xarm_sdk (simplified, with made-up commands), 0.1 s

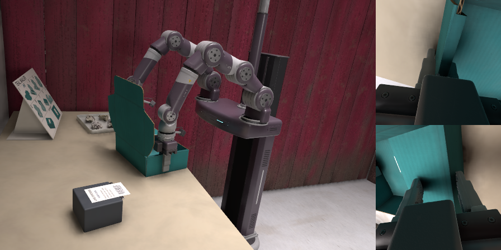R 495 -105 89, 7 41 -91, 9 -91 -40, 57. L 469 158 27, -2 1 -100, 10 -100 -2, 13. Base. Camera 973 1092 551, -51 -81 -30, -86 50 11
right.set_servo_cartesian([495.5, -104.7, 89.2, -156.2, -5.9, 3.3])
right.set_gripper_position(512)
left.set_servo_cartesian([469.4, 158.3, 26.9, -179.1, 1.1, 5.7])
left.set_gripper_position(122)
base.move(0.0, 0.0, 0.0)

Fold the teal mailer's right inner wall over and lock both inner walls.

right.set_servo_cartesian([496.4, -100.9, 81.6, -159.7, -5.2, 4.2])
right.set_gripper_position(503)
left.set_servo_cartesian([469.8, 157.6, 26.5, -178.0, 1.0, 5.3])
left.set_gripper_position(3)
base.move(0.2, 0.0, 0.0)
